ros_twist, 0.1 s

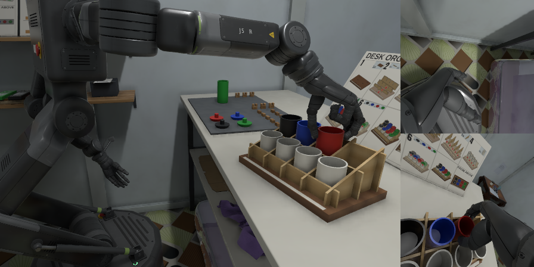R 364 -721 880, 4 -5 -100, 70 -71 6, 47, tips 15 15 124, 24 78 125, 6 77 125, -10 42 56, -22 42 51. L 218 192 410, 46 -74 -48, -18 -61 77, 96, tips 15 12 123, 21 -106 124, 4 -106 125, -13 -107 122, -28 -104 102. Base. Camera -211 -1010 1091, 56 75 -34, 80 -60 -1

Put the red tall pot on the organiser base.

right_twist: {linear: {x: -0.004, y: 0.005, z: -0.010}, angular: {x: 0.00, y: 0.00, z: 0.00}}
right_gripper: {position: 0.033}
right_thumb: {thumb_x: 0.000, thumb_y: 0.000, thumb_z: 0.000}
right_index: {index_x: 0.000, index_y: 0.000, index_z: 0.000}
right_middle: {middle_x: 0.000, middle_y: 0.000, middle_z: 0.000}
right_ring: {ring_x: 0.000, ring_y: 0.000, ring_z: 0.000}
right_little: {little_x: 0.000, little_y: 0.000, little_z: 0.000}
left_twist: {linear: {x: 0.000, y: 0.000, z: 0.000}, angular: {x: 0.00, y: 0.00, z: 0.00}}
left_gripper: {position: 0.096}
left_thumb: {thumb_x: 0.000, thumb_y: 0.000, thumb_z: 0.000}
left_index: {index_x: 0.000, index_y: 0.000, index_z: 0.000}
left_middle: {middle_x: 0.000, middle_y: 0.000, middle_z: 0.000}
left_ring: {ring_x: 0.000, ring_y: 0.000, ring_z: 0.000}
left_little: {little_x: 0.000, little_y: 0.000, little_z: 0.000}
cmd_vel: {linear: {x: 0.000, y: 0.000}, angular: {z: 0.00}}
